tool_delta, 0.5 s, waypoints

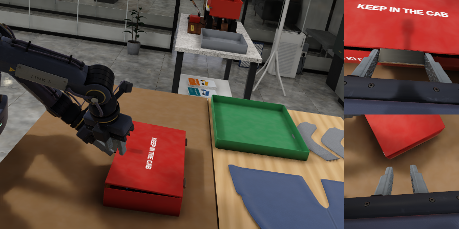R -78 511 932, 19 89 41, 91 0 -42, 30. L -115 668 1230, 83 55 -4, -5 0 -100, 80. Base. Camera 1573, 5 39 92, 99 -13 0

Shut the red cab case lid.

R500500500 L492500505500498500495 B500500500
